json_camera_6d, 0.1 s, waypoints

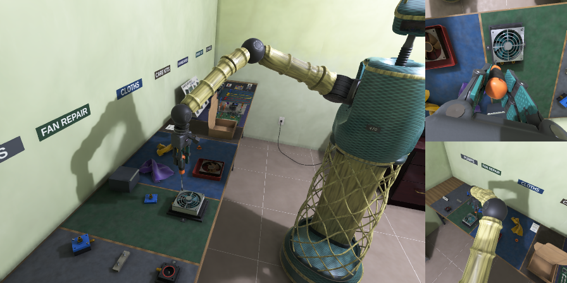R -144 89 1121, -6 88 48, -59 36 -73, 30. Base. Camera 858, 6 -87 -48
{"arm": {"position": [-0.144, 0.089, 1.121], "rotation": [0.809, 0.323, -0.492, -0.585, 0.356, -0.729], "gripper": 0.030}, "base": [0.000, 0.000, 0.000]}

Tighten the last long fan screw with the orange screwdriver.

{"arm": {"position": [-0.144, 0.091, 1.122], "rotation": [0.478, 0.447, -0.756, -0.876, 0.182, -0.446], "gripper": 0.000}, "base": [0.000, 0.000, 0.000]}
